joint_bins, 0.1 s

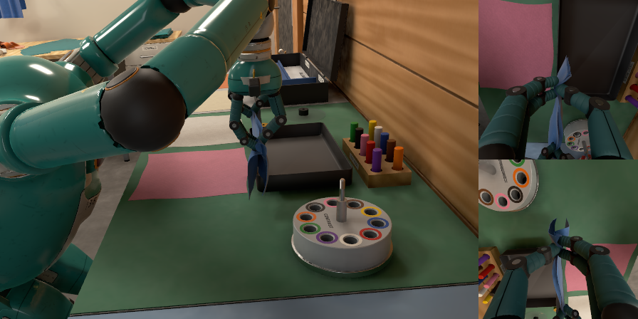R joints 128 75 -66 103 110 -105 -113, 494 -206 148, -1 0 -100, -99 11 1, 0, tips 0 -5 142, 12 7 144, -12 6 144. L joints 155 39 -98 80 -56 87 62, 509 -28 151, 1 0 -100, 100 -10 1, 0, tips 0 5 142, 12 -7 144, -12 -8 144. Torso joints 299. Base. Camera 396 -927 433, 8 91 -40, 99 -12 -7

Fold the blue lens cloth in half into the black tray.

128 128 128 128 128 128 128 0 128 128 128 128 128 128 128 128 128 128 128 128 128 128 128 128 0 128 128 128 128 128 128 128 128 128 128 128 128 128
